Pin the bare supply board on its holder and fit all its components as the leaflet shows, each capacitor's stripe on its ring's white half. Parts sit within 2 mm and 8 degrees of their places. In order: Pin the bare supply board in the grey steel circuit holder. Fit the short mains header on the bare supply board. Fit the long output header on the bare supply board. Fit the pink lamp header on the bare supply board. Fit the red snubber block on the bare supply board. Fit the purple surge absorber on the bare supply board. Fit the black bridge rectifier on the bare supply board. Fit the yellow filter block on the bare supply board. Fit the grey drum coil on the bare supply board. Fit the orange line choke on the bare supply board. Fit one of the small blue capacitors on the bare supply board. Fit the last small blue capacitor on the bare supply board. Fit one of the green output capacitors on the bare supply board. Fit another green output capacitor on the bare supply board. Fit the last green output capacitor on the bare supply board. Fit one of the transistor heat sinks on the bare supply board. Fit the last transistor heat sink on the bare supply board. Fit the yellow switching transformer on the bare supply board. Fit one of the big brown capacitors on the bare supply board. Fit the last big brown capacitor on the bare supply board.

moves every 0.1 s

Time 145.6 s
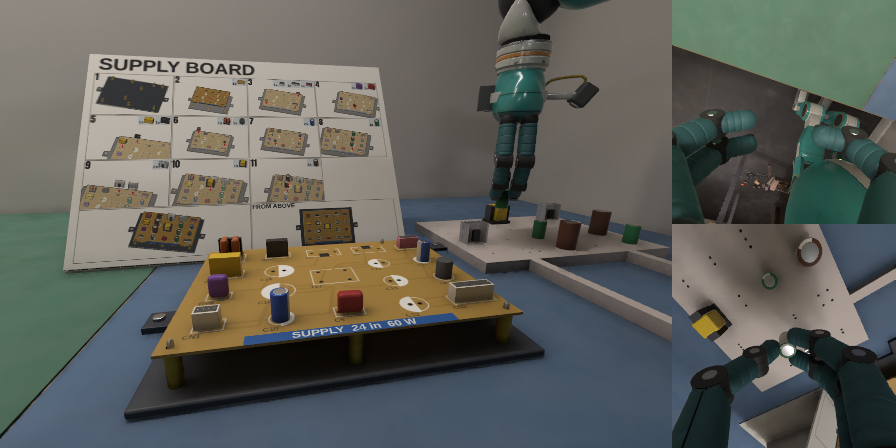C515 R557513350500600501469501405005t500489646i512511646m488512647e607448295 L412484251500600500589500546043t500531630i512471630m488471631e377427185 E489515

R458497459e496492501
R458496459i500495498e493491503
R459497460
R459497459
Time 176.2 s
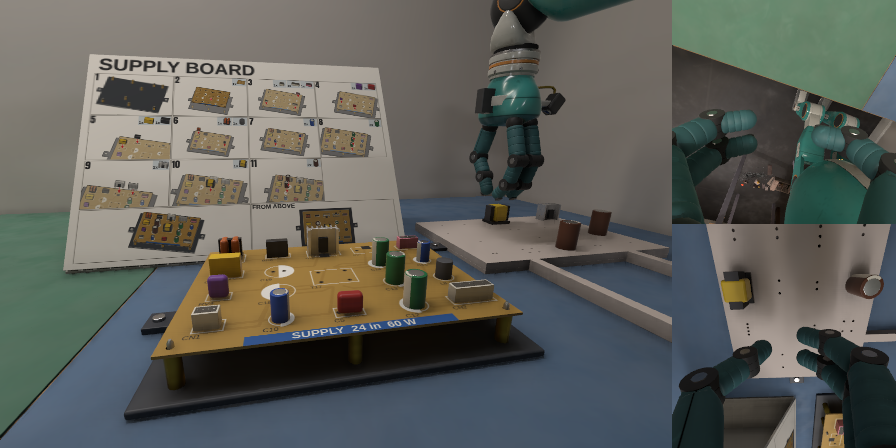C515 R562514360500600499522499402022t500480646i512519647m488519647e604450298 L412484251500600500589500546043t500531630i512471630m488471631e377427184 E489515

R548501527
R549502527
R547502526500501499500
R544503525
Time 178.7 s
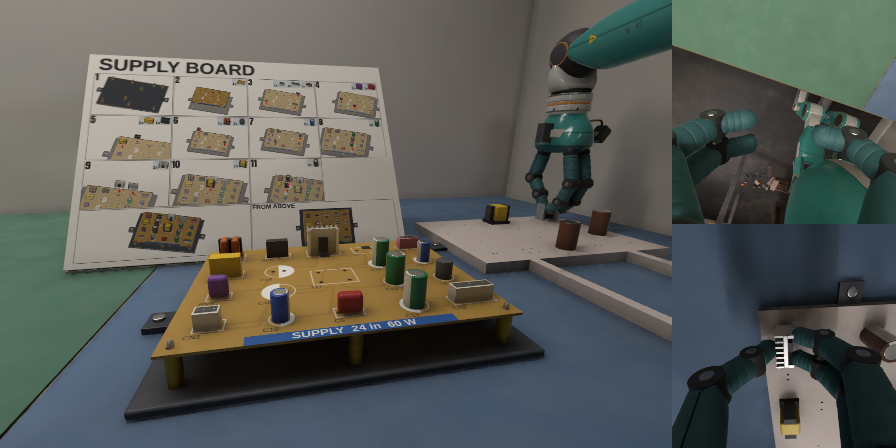C515 R594523379500600500520500402011t500486646i512515647m488513647e597460304 L412484251500600500589500546043t500531630i512471630m488471631e377427185 E489515

R500499500i500489496m500491497
R500491500
R498481499500498500500
R490475493500489500500e507483495
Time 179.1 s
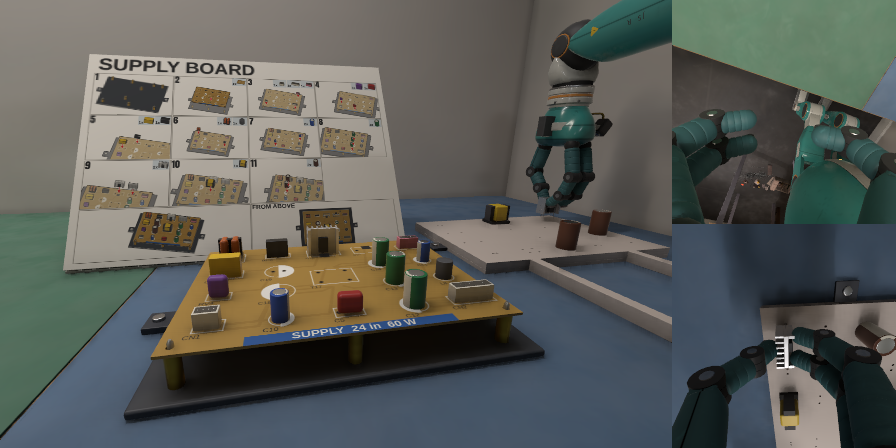C515 R594521379500600500521500402010t500486645i512515647m488513647e597458304 L412484251500600500589500546043t500531630i512471630m488471631e377427185 E489515

R480476487500479500500e513481490
R472485483500471500500e514485489
R467495480500465500500
R465499479500463500500
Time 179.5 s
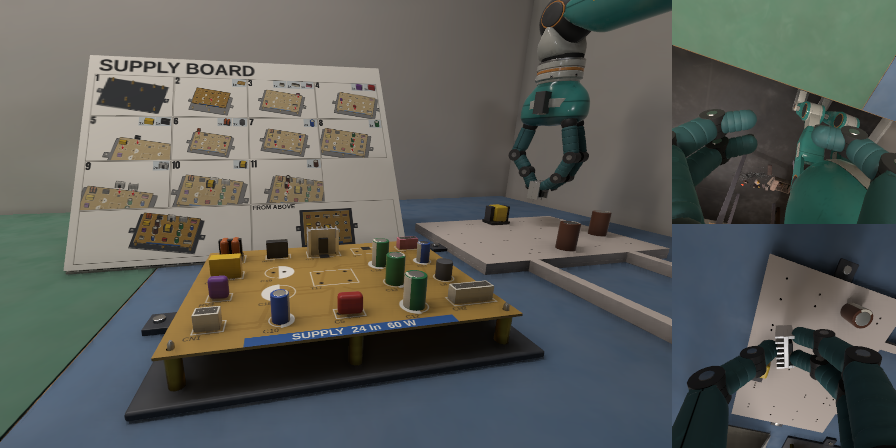C515 R583513371500600501560500420010t500487645i512515647m488513647e603452299 L412484251500600500589500546043t500531630i512471630m488471631e377427185 E489515

R465500478500463500500
R465500478499463501500
R465500479499463500500
R465500479500463500500
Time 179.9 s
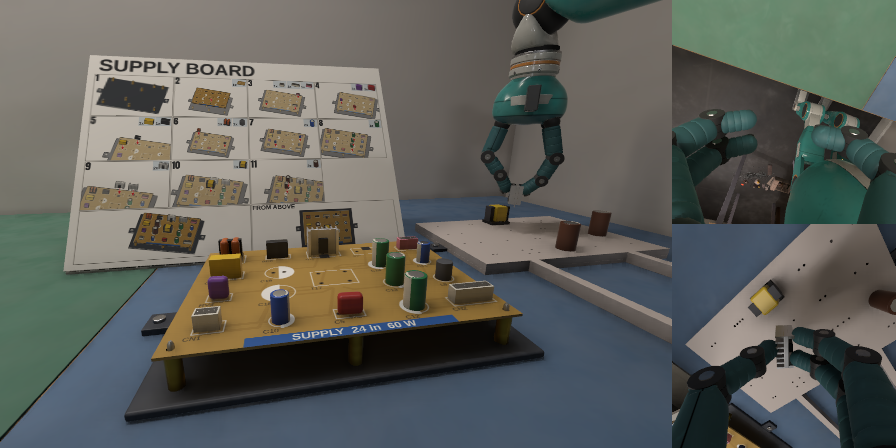C515 R567513362501600500594500465010t500487645i512515647m488513647e606451297 L412484251500600500589500546043t500531630i512471630m488471631e377427185 E489515

R465499479500463501500
R465500478499463501500
R465500478499463500500e493496503
R465500479500463500500
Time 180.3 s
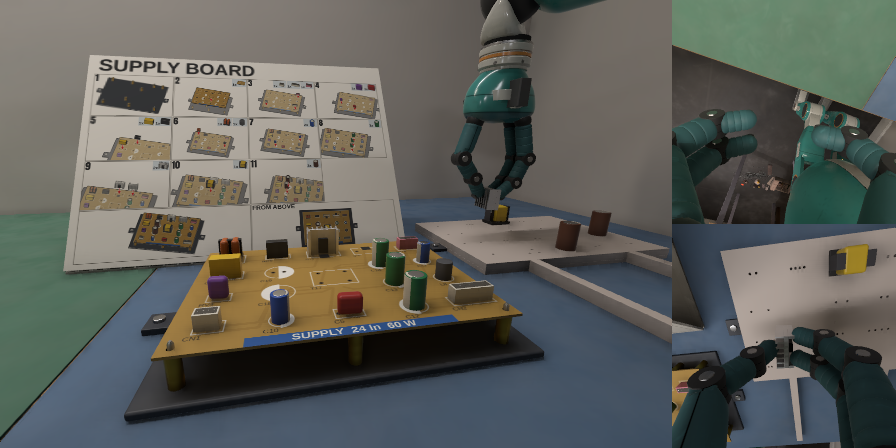C515 R553513353500600500599500514010t500487645i512515647m488513647e604450298 L412484251500600500589500546043t500531630i512471630m488471631e377427185 E489515

R465499479500464500500
R465500478500464500500
R465500479500463500500
R465500479499463500500
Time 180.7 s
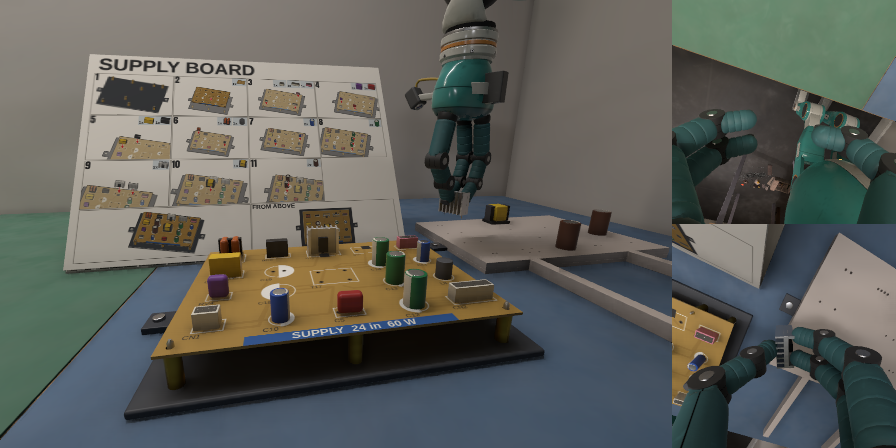C515 R536513342500600501571499570010t500487645i512515647m488513647e599450302 L412484251500600500589500546043t500531630i512471630m488471631e377427185 E489515

R464499478499463500500
R465500478500463501500e480499510
R465500479500463501500
R465501479500464500500
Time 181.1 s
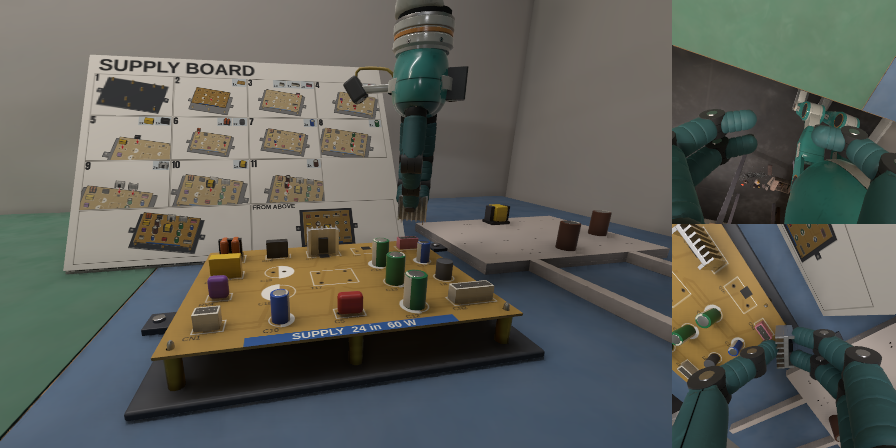C515 R520513333500600500522500598010t500487645i512515647m488513647e591451306 L412484251500600500589500546043t500531630i512471630m488471631e377427185 E489515

R467502479500465500500
R475507485499474500500
R485512491499484500500
R494509496500493500500
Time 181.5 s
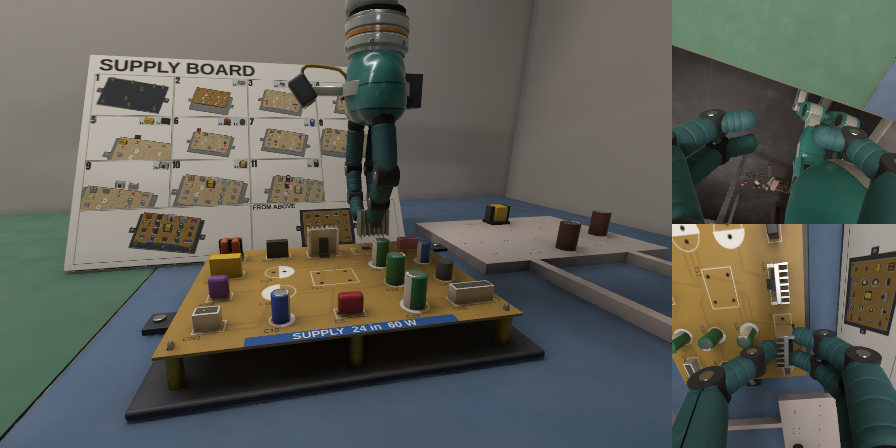C515 R510515326500600500484500599010t500487645i512515647m488513647e583453309 L412484251500600500589500546043t500531630i512471630m488471631e377427185 E489515

R499503499
R500500500500500501500
hold
hold
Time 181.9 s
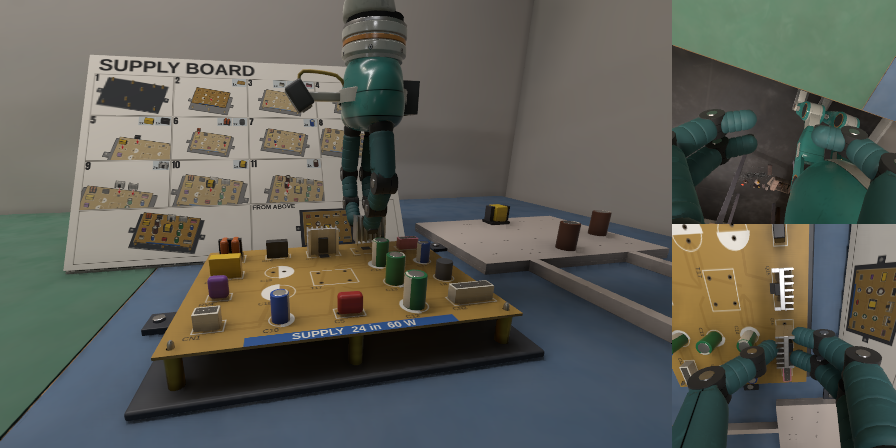C515 R509516325499600500480500598010t500487645i512515647m488513647e583454309 L412484251500600500589500546043t500531630i512471630m488471631e377427185 E489515

R499501500500498500500
R499502500500497499500i500488495m500492497
R499503500
R500503501500499500500
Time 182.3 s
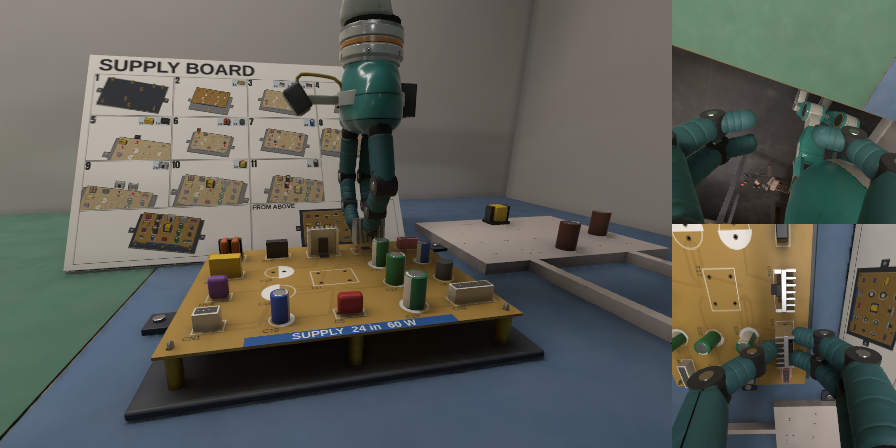C515 R509517325500600500477500597010t500486645i512515647m488513647e582454310 L412484251500600500589500546043t500531630i512471630m488471631e377427185 E489515

R500505501
R500506500
hold
R500501500
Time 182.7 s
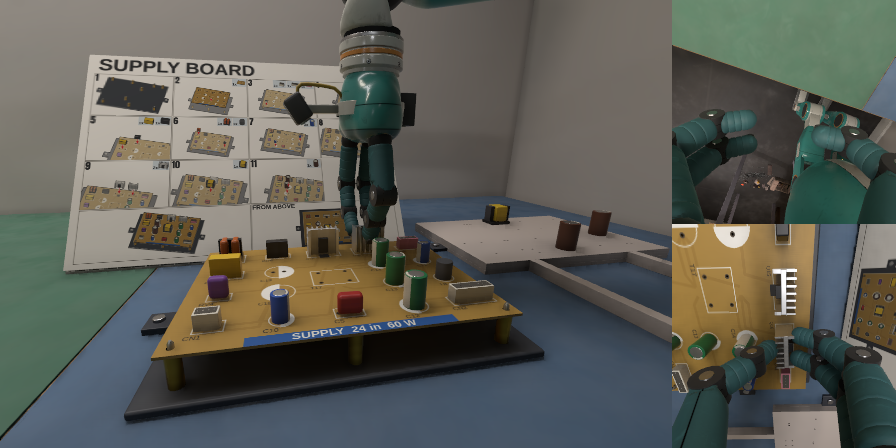C515 R509519325500600500476500597010t500486645i512515647m488513647e582455310 L412484251500600500589500546043t500531630i512471630m488471631e377427185 E489515

hold
hold
Rt500506498i500494498m500496499
Rt500501500i500499500m500499500
Rt500498500i500501500m500502500
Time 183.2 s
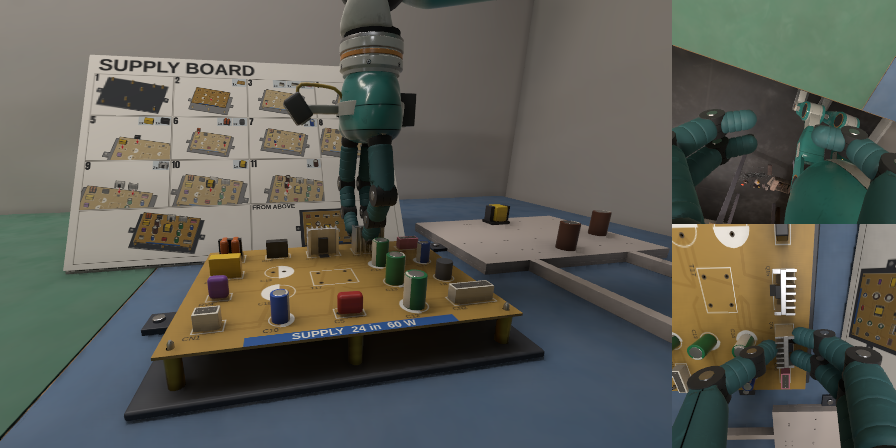C515 R509519325500600500476500597011t500486646i512515647m488513647e582455310 L412484251500600500589500546043t500531630i512471630m488471631e377427185 E489515

Rt500497500i500503500m500503500
Rt500497500i500504500m500504500
Rt500497500m500504500
Ri500501500
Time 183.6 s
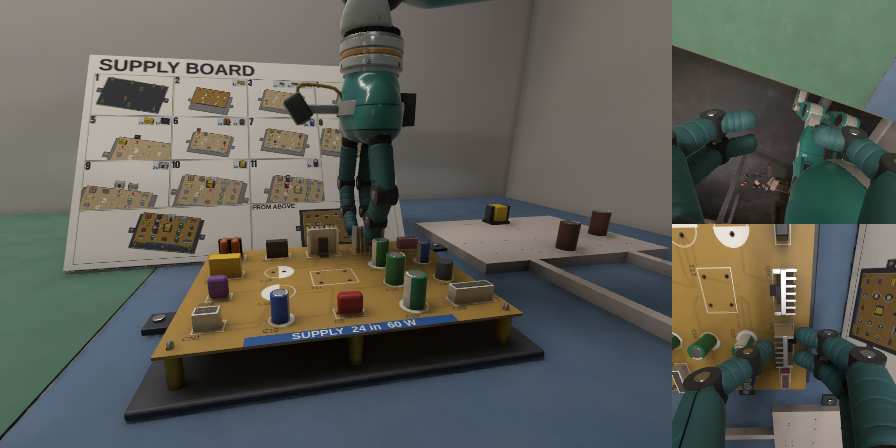C515 R509519325500600500476500597017t500483646i512518647m488516647e582455310 L412484251500600500589500546043t500531630i512471630m488471631e377427185 E489515

hold
hold
Rt500499500
R500498500
R500493500
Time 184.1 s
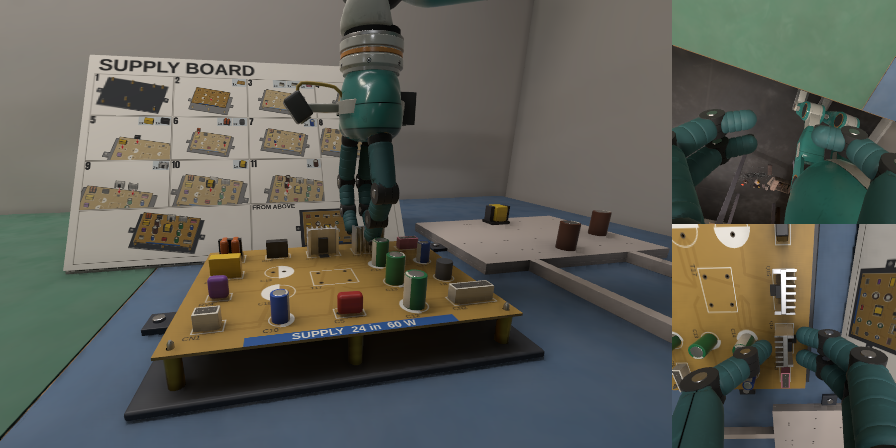C515 R509519325500600500476500597021t500480646i512519647m488518647e582455310 L412484251500600500589500546043t500531630i512471630m488471631e377427185 E489515

R500489500
R500488500
R500491500
hold
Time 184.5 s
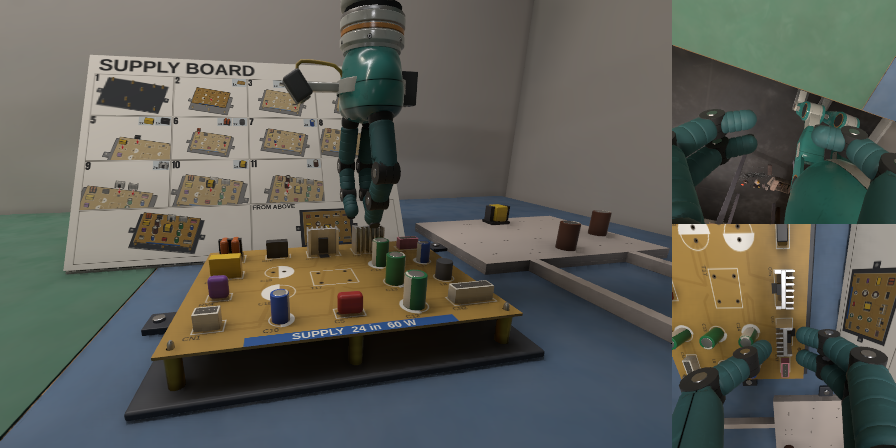C515 R509514326500600500476500597021t500480646i512519647m488518647e582453309 L412484251500600500589500546043t500531630i512471630m488471631e377427185 E489515

hold
R500500500
hold
R503498502500505500500t500496500i500504500m500505500
R508495506500513500500e506493497
R515495512500522500500
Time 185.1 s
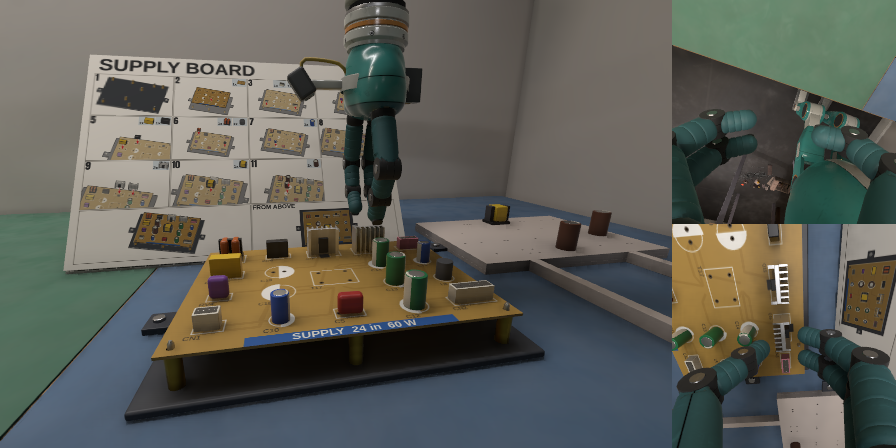C515 R510513327500600500485500599026t500478646i512521647m488521647e583452309 L412484251500600500589500546043t500531630i512471630m488471631e377427185 E489515

R521497517500531500500
R525500519500536500500
R525501519500538500500
R525501519500538500500
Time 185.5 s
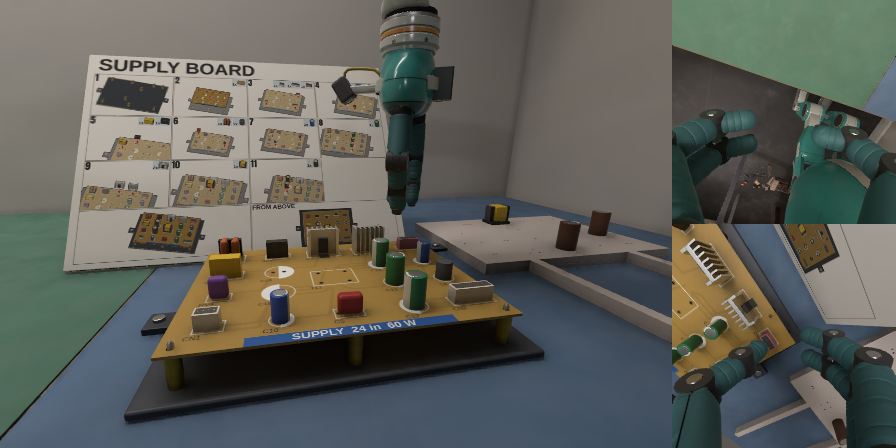C515 R520513335500600500537500593029t500476646i512523647m488523647e590451306 L412484251500600500589500546043t500531630i512471630m488471631e377427185 E489515

R525500520500538500500
R525500520500538500500e510496495
R525501519500537500500e510495494
R525501519501537500500
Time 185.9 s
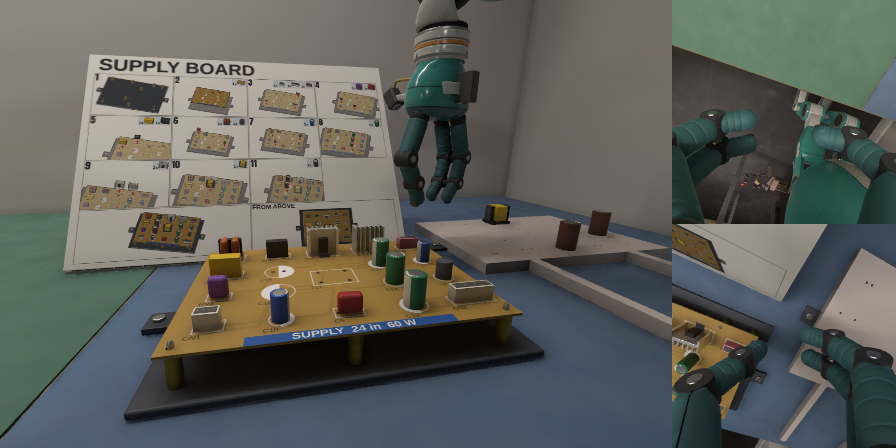C515 R531513344500600500582500557029t500476646i512523647m488523647e595450304 L412484251500600500589500546043t500531630i512471630m488471631e377427184 E489515

R525501519500538500500
R525501519500538500500
R525500520500538499500
R525500519500537499500
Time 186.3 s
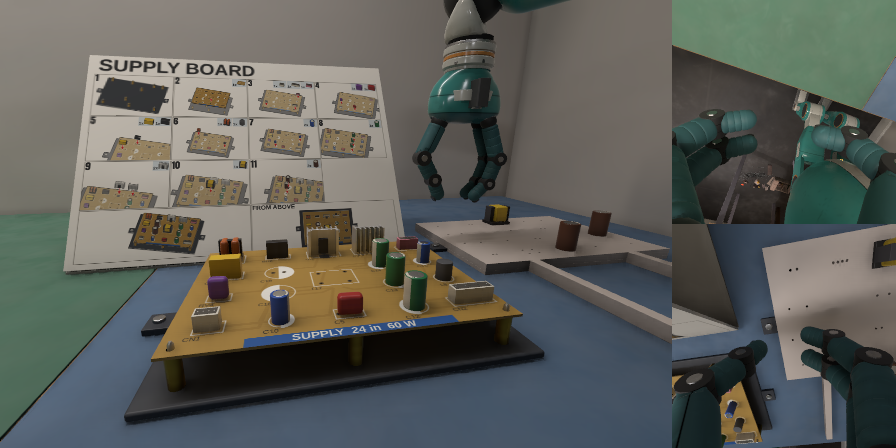C515 R543513352500600500600500503029t500476646i512523647m488523647e598451302 L412484251500600500589500546043t500531630i512471630m488471631e377427184 E489515

R525501519500537500500
R525501519500538500500
R525501520500538500500e502499499
R525501520500537500500e500498501
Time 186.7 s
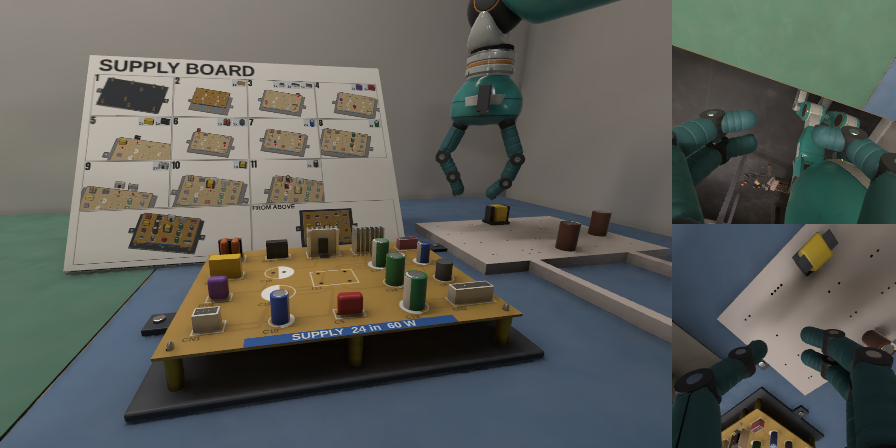C515 R554514361500600499585500448029t500476646i512523647m488523647e599451302 L412484251500600500589500546043t500531630i512471630m488471631e377427185 E489515

R525500519501537499500
R524500519501538499500
R524501519500538500500
R521506517500532500500
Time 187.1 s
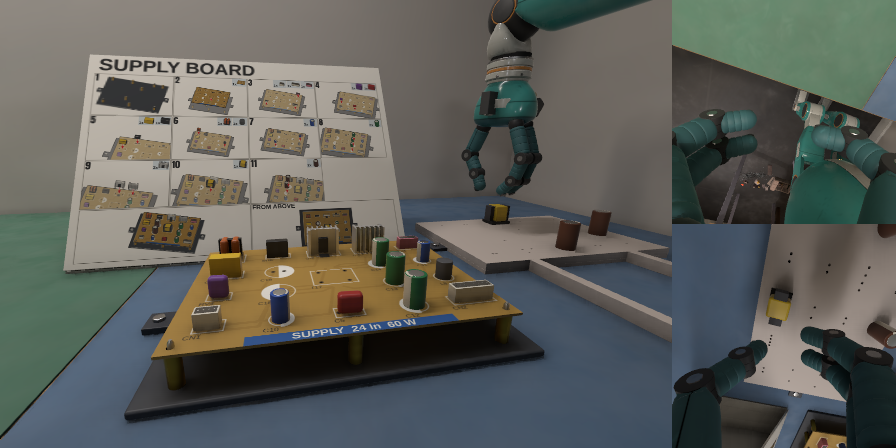C515 R565514370500600500542500409029t500476646i512523647m488523647e598452303 L412484251500600500589500546043t500531630i512471630m488471631e377427185 E489515

R515512512500522500500
R509512506500513500500
hold
R500501501501501499500
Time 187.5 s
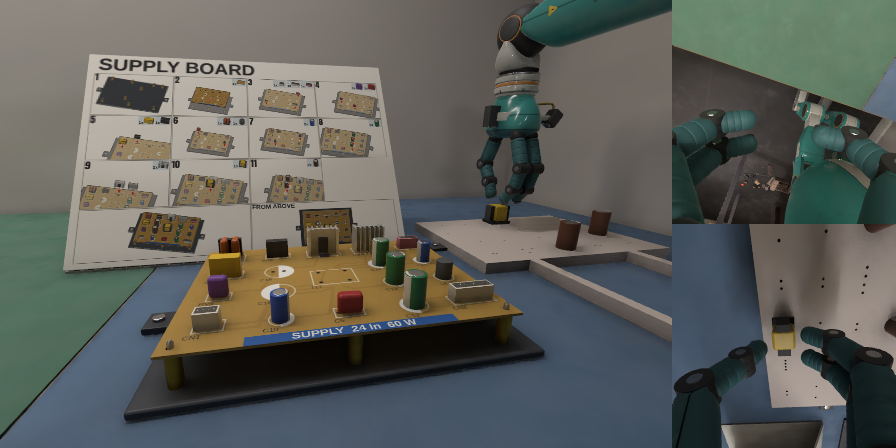C515 R569518373500600500521500402029t500476646i512523647m488523647e597454303 L412484251500600500589500546043t500531630i512471630m488471631e377427184 E489515

hold
R499500500500500500500
R500503500
R500509500
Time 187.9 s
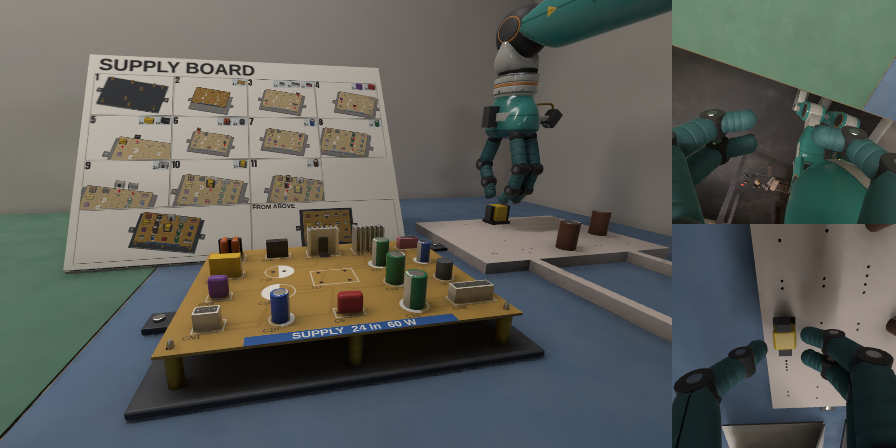C515 R569518373500600500520500402029t500476646i512523647m488523647e597454304 L412484251500600500589500546043t500531630i512471630m488471631e377427185 E489515

R500513500
R500515500
R500511500
R500505500
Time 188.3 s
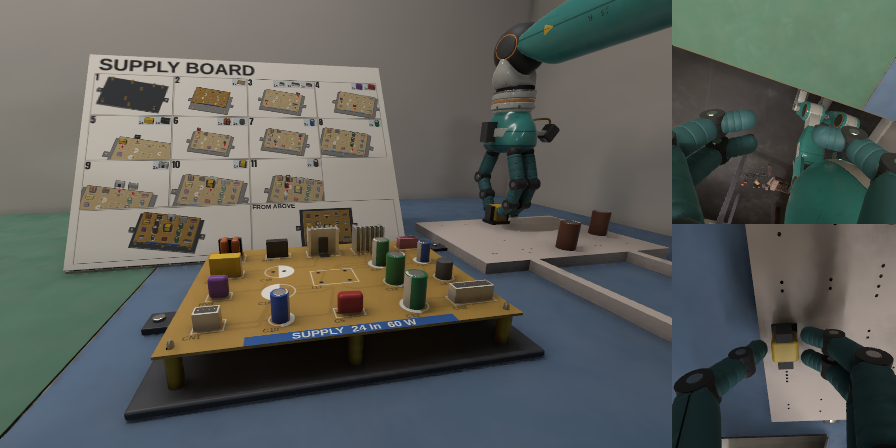C515 R569524373500600500520500402029t500476646i512523647m488523647e597457304 L412484251500600500589500546043t500531630i512471630m488471631e377427185 E489515

R500501500
hold
hold
Rt500506500i500494500m500494500
hold
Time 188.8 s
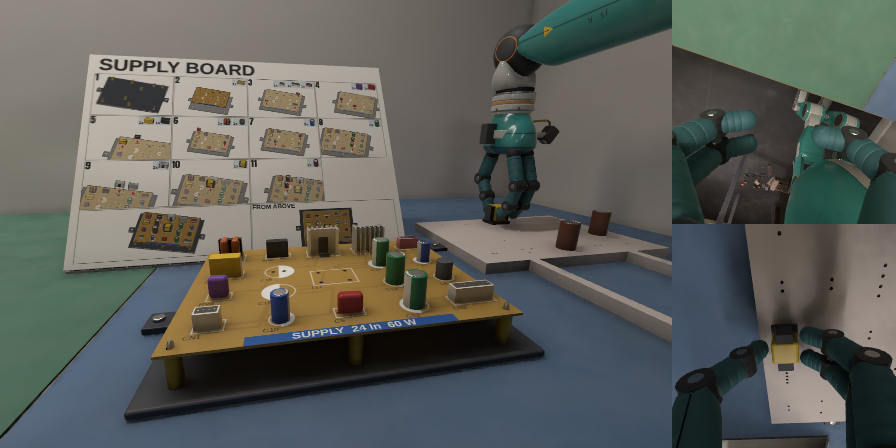C515 R569524373500600500520500402028t500477646i512522647m488522647e597457304 L412484251500600500589500546043t500531630i512471630m488471631e377427185 E489515

Rt500506500i500494500m500494500
Rt500502499
Rt500507497i500495498m500495498
Rt500512495i500491496m500492496
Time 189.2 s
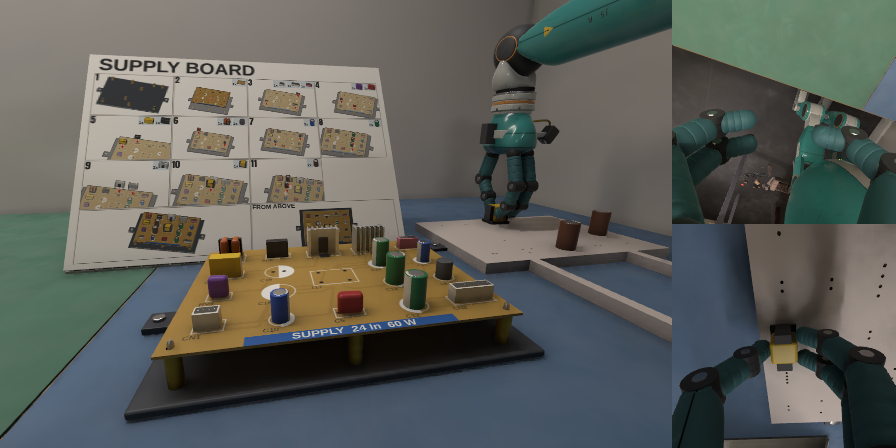C515 R569524373500600500520500402021t500481646i512518647m488519647e597457304 L412484251500600500589500546043t500531630i512471630m488471631e377427185 E489515

Rt500516493i500488495m500489495
Rt500515494m500489496
R500495500
R500486500
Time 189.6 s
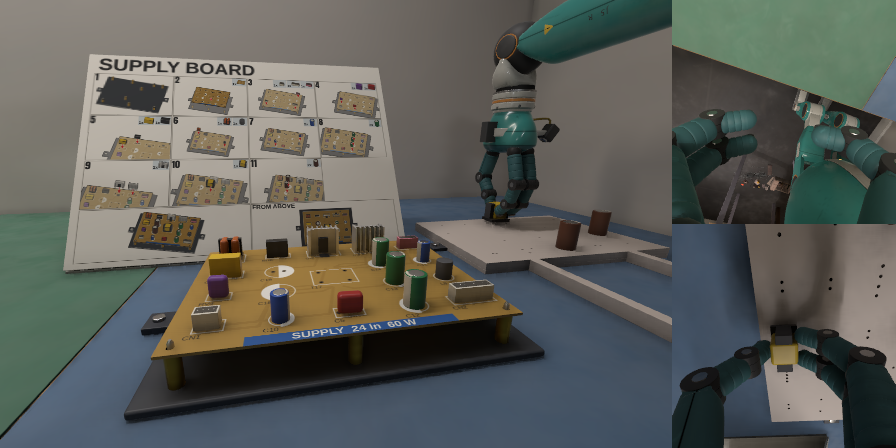C515 R569523373500600500520500402018t500482645i512517647m488518646e597457304 L412484251500600500589500546043t500531630i512471630m488471631e377427185 E489515

R494477495
R484473486
R474477476
R464487467e508485492 Le500500500
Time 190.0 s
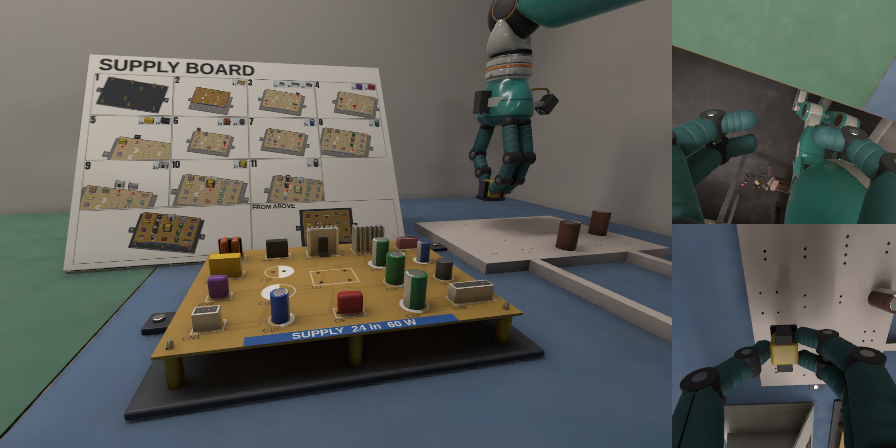C515 R560513365500600501520501402018t500482645i512517647m488518646e599451302 L412484251500600500589500546043t500531630i512471630m488471631e377427185 E489515

R459495462
R457496460
R457496460
R457496461
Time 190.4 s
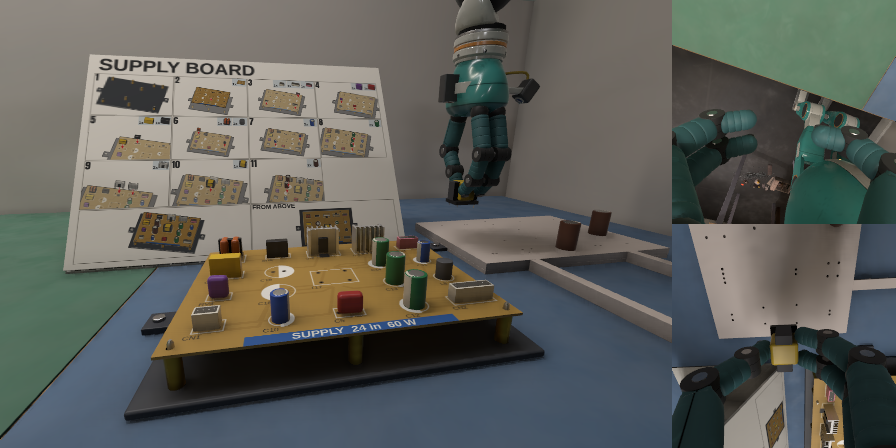C515 R542511347500600501520501402018t500482645i512517647m488518646e600447300 L412484251500600500589500546043t500531630i512471630m488471631e377427185 E489515

R457496461
R457496460e486493506
R457497460e481492508
R457496460e478492509
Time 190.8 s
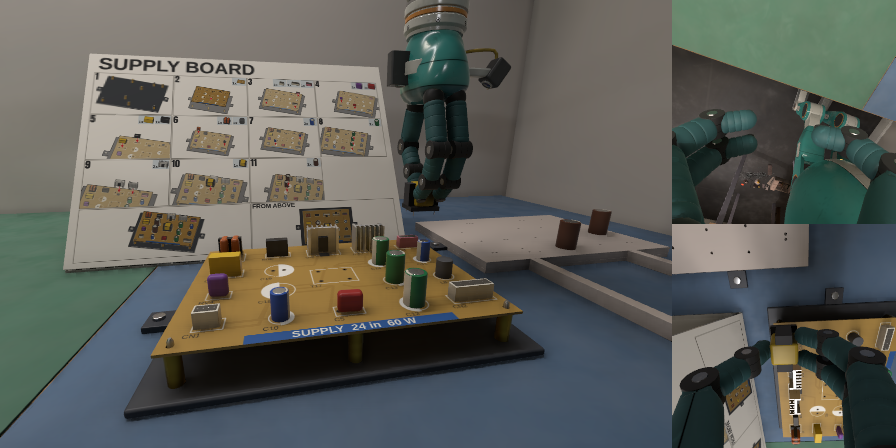C515 R523509330501600501520500402018t500482645i512517647m488518646e594444303 L412483251500600500589500546043t500531630i512471630m488471631e377427185 E489515

R457496461
R457497461
R460501464
R466509468
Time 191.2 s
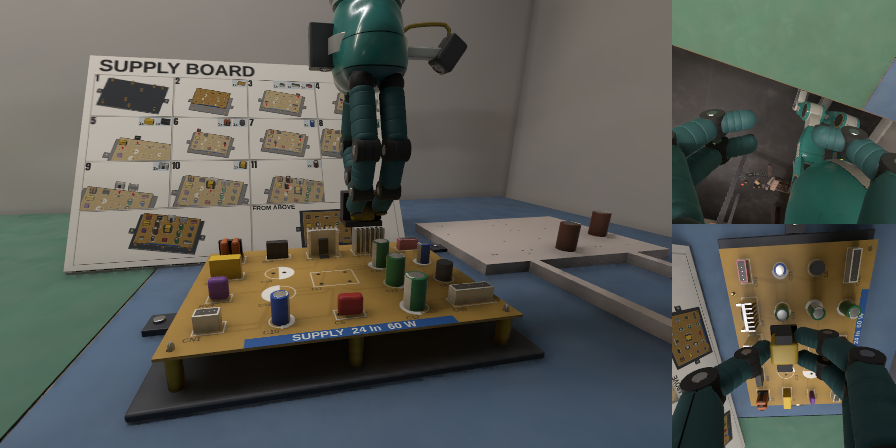C515 R507509315501600500520500402018t500482645i512517647m488518646e581443308 L412484251500600500589500546043t500531630i512471630m488471631e377427185 E489515

R477517478
R489521490
R497517498
R501508500
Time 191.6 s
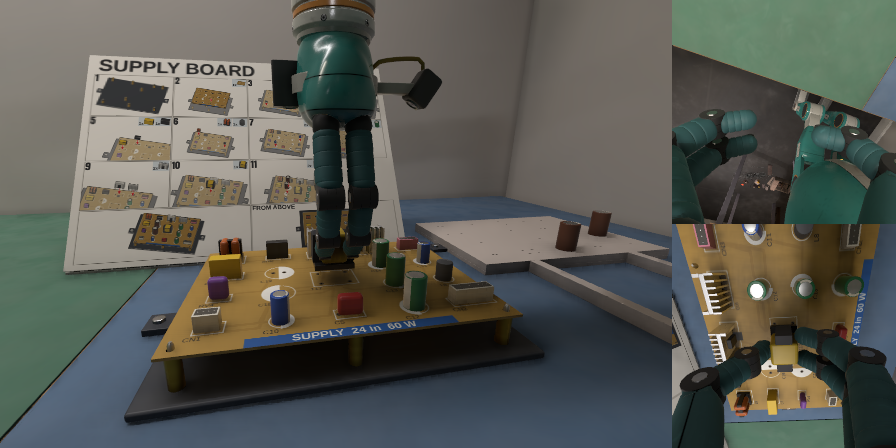C515 R500517309501600500520500402018t500482645i512517647m488518646e574446310 L412484251500600500589500546043t500531630i512471630m488471631e377427185 E489515

hold
hold
hold
R500501500
R500502500500499500500
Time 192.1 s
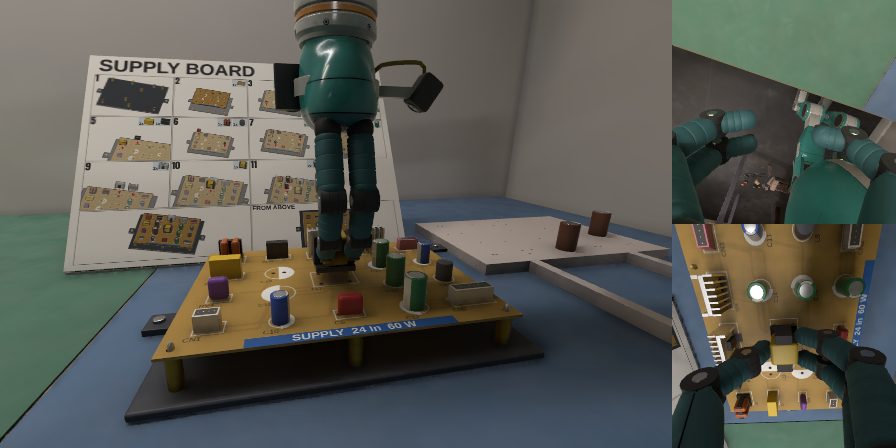C515 R501517309500600500520500402018t500482645i512517647m488518646e575446310 L412484251500600500589500546043t500531630i512471630m488471631e377427185 E489515

R500503500
R500503500
R500505500
R500506499
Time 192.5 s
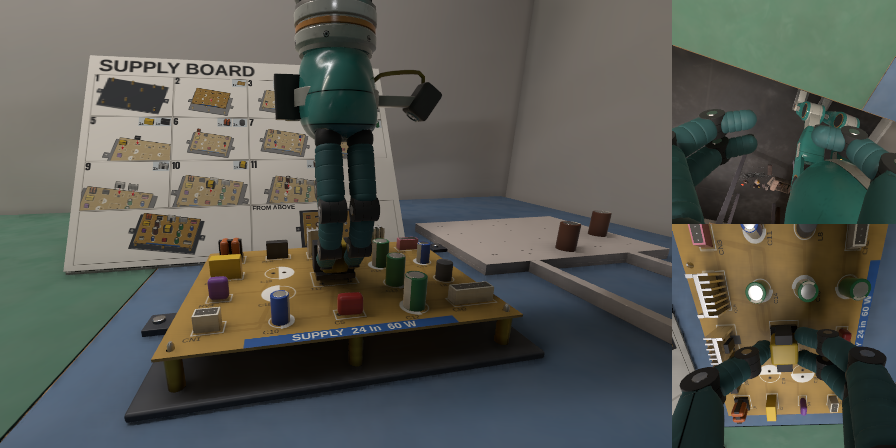C515 R501519309500600500521500402018t500482645i512517647m488518646e574447310 L412484251500600500589500546043t500531630i512471630m488471631e377427185 E489515

R500504500
R500501500
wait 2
Rt500511496i500491497m500492498
Rt500504499i500497499m500497499
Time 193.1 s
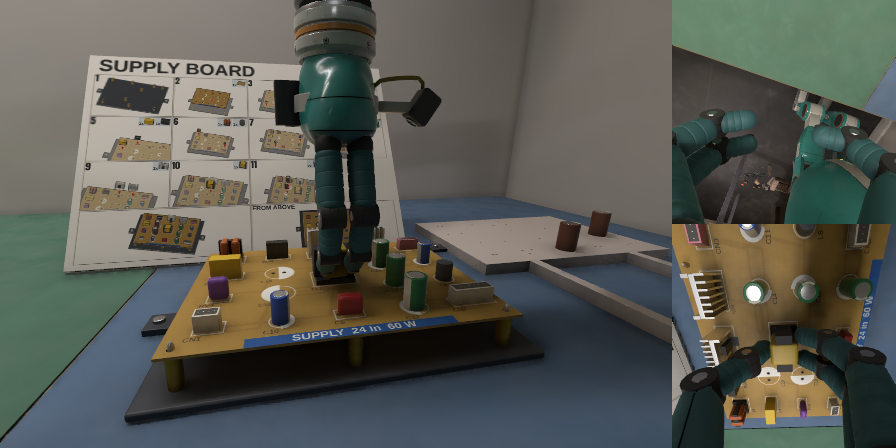C515 R501520309500600500521500402018t500482645i512517647m488518646e574448310 L412484251500600500589500546043t500531630i512471630m488471631e377427185 E489515

Rt500499500i500501500m500501500
Rt500498500i500502500m500502500
Rt500497500i500503500m500503500
Rt500497500i500503500m500503500
hold
Rt500498500i500502500
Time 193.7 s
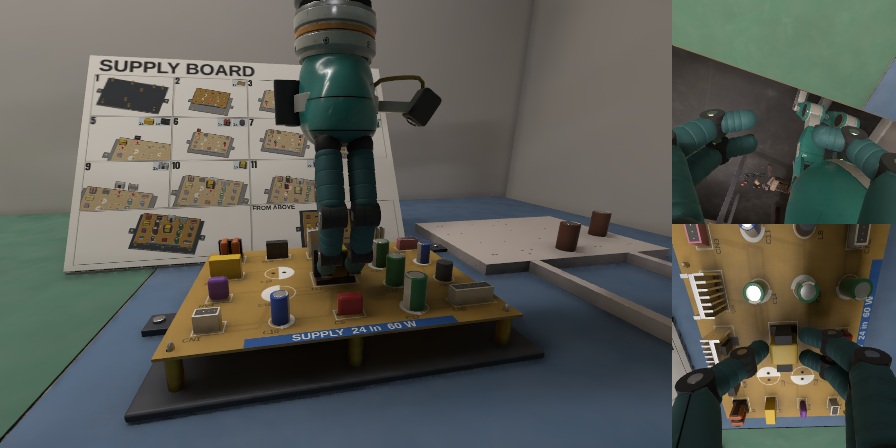C515 R501520309500600500521500402028t500477646i512522647m488522647e574448310 L412484251500600500589500546043t500531630i512471630m488471631e377427185 E489515

Rm500501500
hold
R500498500
R502490501e504492498
R507483503e509488495
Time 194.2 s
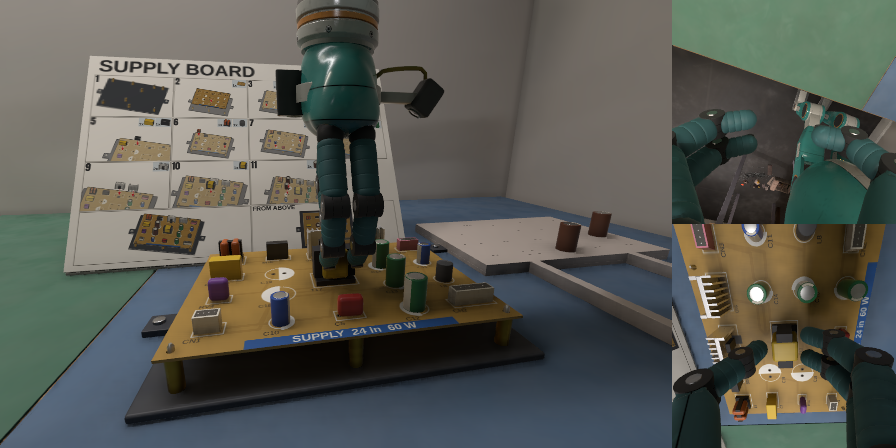C515 R501518309500600500521500402029t500476646i512523647m488523647e575447310 L412484251500600500589500546043t500531630i512471630m488471631e377427184 E489515

R524484510e524492492
R541490517e539496487
R551494522e546497482
R555499523
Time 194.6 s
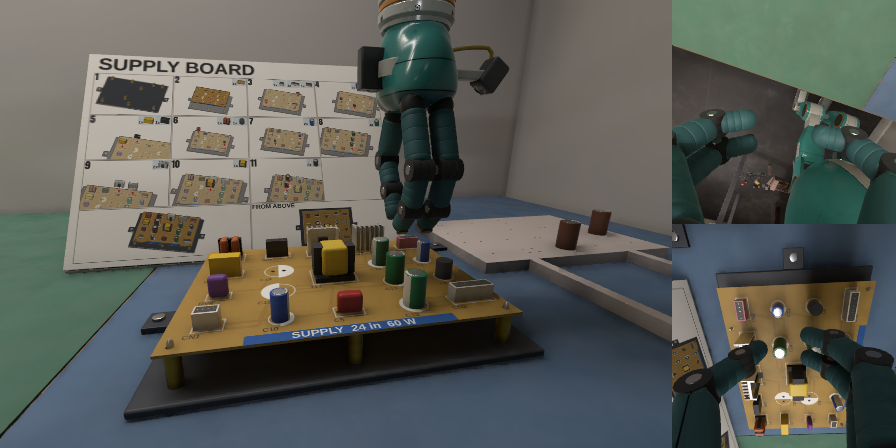C515 R520513317500600500521500402029t500476646i512523647m488523647e590444305 L412484251500600500589500546043t500531630i512471630m488471631e377427185 E489515

R555499524
R555501523
R556500524
R556500524
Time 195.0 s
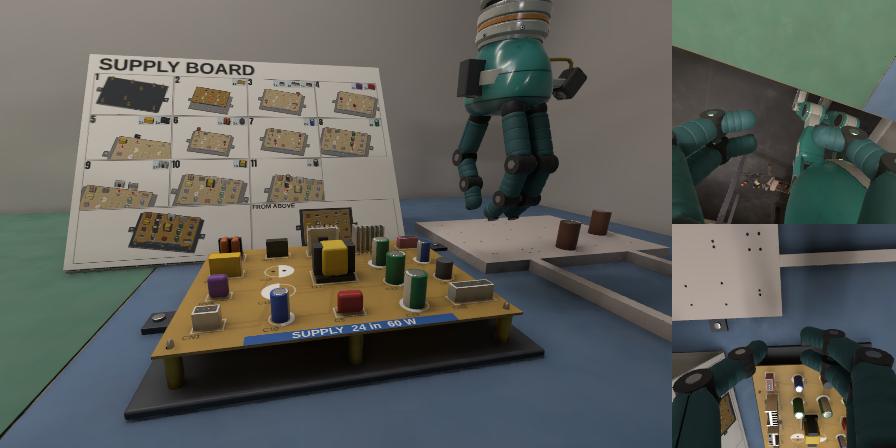C515 R544513328500600500521500402029t500476646i512523647m488523647e608445294 L412484251500600500589500546043t500531630i512471630m488471631e377427184 E489515

R556500523e525497476
R555500523
R552500523501501500500
R548502521
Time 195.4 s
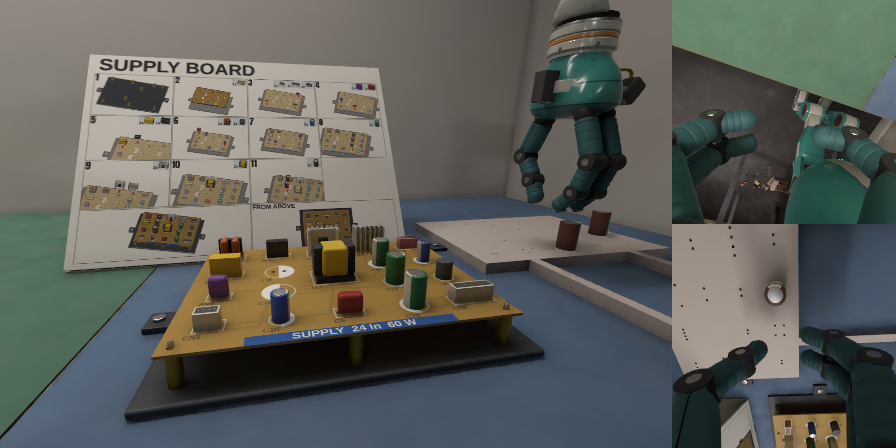C515 R565513337499600500521500402029t500476646i512523647m488523647e618445284 L412484251500600500589500546043t500531630i512471630m488471631e377427185 E489515

R534507514
R519512507500500499500
R508509504
hold
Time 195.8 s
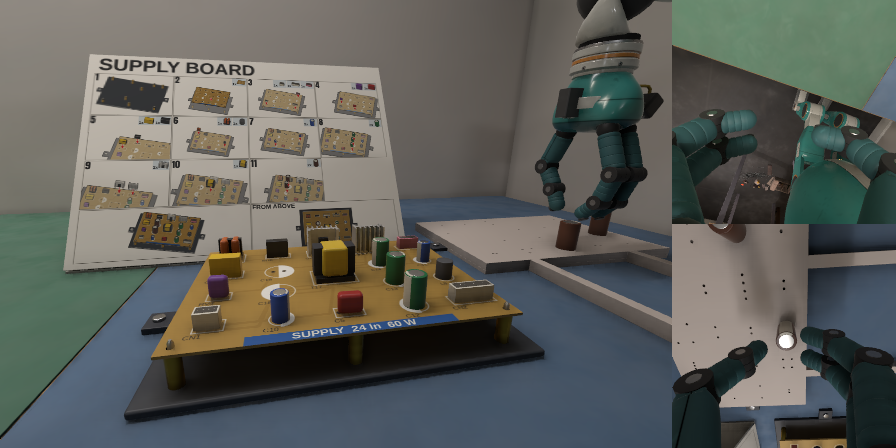C515 R576516341500600500520500402029t500476646i512523647m488523647e621447282 L412484251500600500589500546043t500531630i512471630m488471631e377427185 E489515

hold
hold
R499505500
R499510500
R500513500
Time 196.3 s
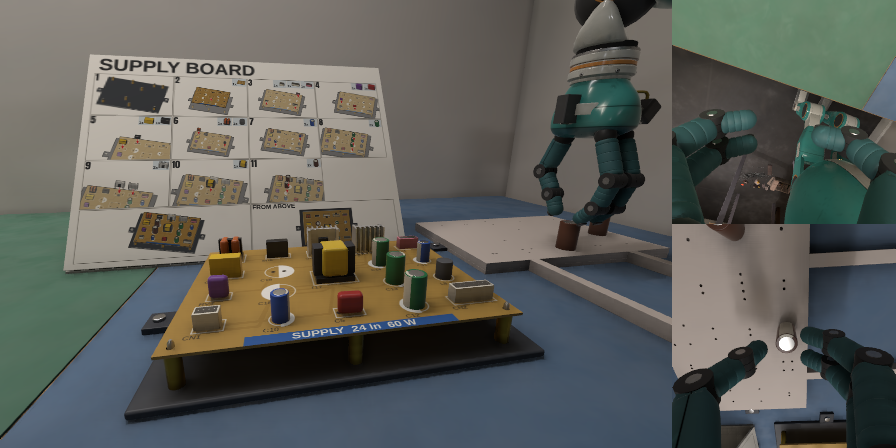C515 R575519341500600500520500402029t500476646i512523647m488523647e620447282 L412484251500600500589500546043t500531630i512471630m488471631e377427185 E489515

R500512500
R500507500
R500502500
hold
hold
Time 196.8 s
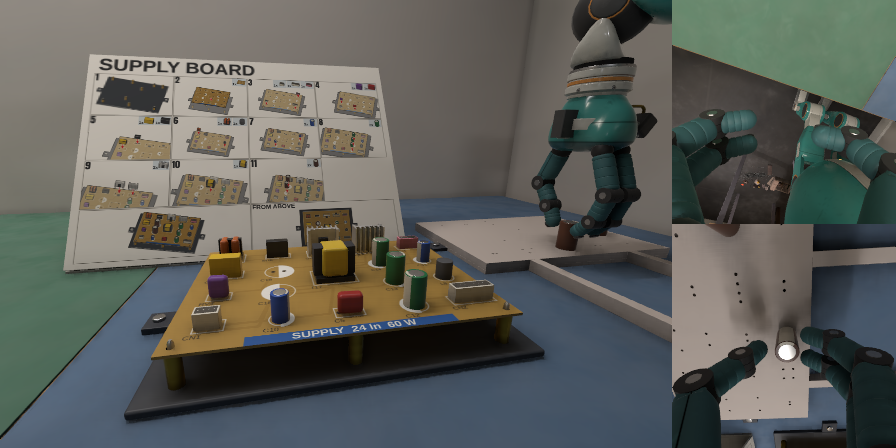C515 R575522341500600500520500402029t500476646i512523647m488523647e620448283 L412484251500600500589500546043t500531630i512471630m488471631e377427185 E489515

Rt500505500i500494500m500495500
hold
Rt500505500m500495500
Rt500505500i500494500m500495500
